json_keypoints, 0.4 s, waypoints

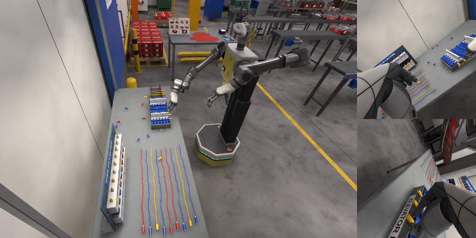R 663 173 75, 49 2 -87, -3 100 1, 6, tips 16 34 133, 17 66 134, 7 47 74, -11 37 68. L 405 540 403, 0 0 -100, -100 0 0, 104, tips 9 10 133, 25 -112 135, 6 -113 135, -11 -113 131. Base. Camera 834 1369 1066, -16 -72 -68, -99 16 5
{"right": {"points": [604.2, 170.4, 179.7, 663.0, 159.7, 74.8, 662.2, 185.8, 75.0], "thumb": [16.0, 34.4, 133.4], "index": [16.8, 66.0, 134.4], "middle": [6.9, 47.4, 74.2], "ring": [-11.1, 37.1, 68.0]}, "left": {"points": [404.8, 540.7, 522.8, 343.1, 540.2, 402.7, 466.8, 540.2, 402.8], "thumb": [8.8, 10.0, 133.1], "index": [24.9, -112.4, 134.9], "middle": [6.5, -112.6, 135.3], "ring": [-11.3, -113.2, 131.3]}, "base": [0.0, 0.0, 0.000]}

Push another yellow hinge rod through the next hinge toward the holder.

{"right": {"points": [587.8, 86.0, 185.5, 645.7, 81.6, 79.5, 645.0, 110.3, 81.8], "thumb": [16.1, 32.4, 134.4], "index": [16.1, 67.6, 134.8], "middle": [6.9, 46.4, 77.9], "ring": [-11.1, 42.4, 70.6]}, "left": {"points": [404.4, 539.6, 523.3, 342.6, 539.3, 403.3, 466.3, 539.4, 403.3]}, "base": [-0.1, 0.0, 0.000]}
